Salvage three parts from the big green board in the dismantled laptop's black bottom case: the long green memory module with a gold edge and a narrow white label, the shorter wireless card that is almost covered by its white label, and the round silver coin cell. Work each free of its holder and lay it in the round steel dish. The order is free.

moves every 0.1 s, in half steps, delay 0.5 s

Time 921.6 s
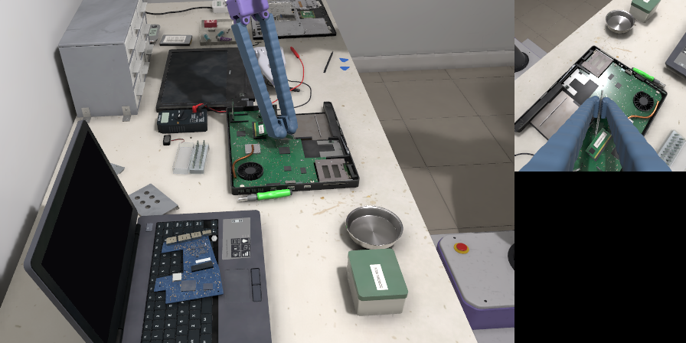C538 R509670512526590464418500442002e574519541

R494492500
hold
R500496500
hold
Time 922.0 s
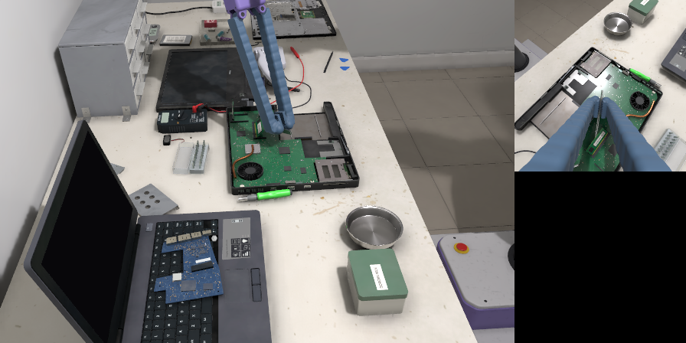C538 R507666512526590464419500442002e574519541

hold
hold
R497496499
R493496498
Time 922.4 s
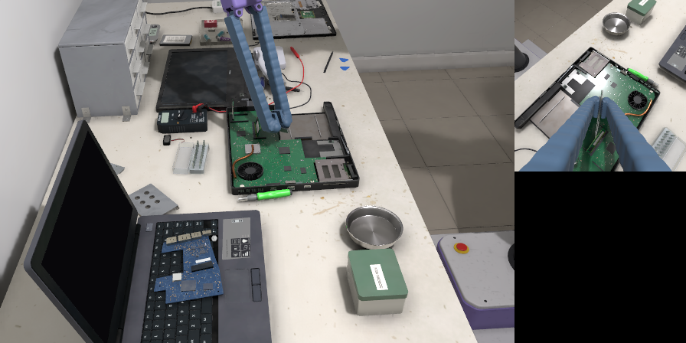C538 R505666512526590464418500442002e573520541

R495496498
R497496499
hold
R500496500
